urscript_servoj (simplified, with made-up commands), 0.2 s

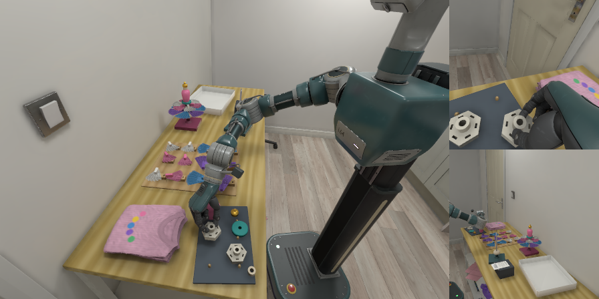R joints 60 26 -78 94 57 -47 43, 530 117 67, -20 33 -92, 85 53 1, 9, tips 16 29 124, 16 61 124, 6 43 70, -10 41 62, -22 39 56. Torso joints 703. Base. Camera 534 480 634, -9 -80 -60, -99 10 2
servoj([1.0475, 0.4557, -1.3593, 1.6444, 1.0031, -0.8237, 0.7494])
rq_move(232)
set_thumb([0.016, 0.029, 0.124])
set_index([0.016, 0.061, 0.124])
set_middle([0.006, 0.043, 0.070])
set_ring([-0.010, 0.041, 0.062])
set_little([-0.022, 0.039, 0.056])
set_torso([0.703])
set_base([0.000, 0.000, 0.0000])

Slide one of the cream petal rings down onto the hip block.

servoj([1.1200, 0.5252, -1.3057, 1.7681, 1.0605, -0.9288, 0.7883])
rq_move(255)
set_thumb([0.017, 0.041, 0.121])
set_index([0.017, 0.052, 0.122])
set_middle([0.006, 0.043, 0.068])
set_ring([-0.010, 0.041, 0.059])
set_little([-0.021, 0.040, 0.054])
set_base([0.000, 0.000, -0.0001])
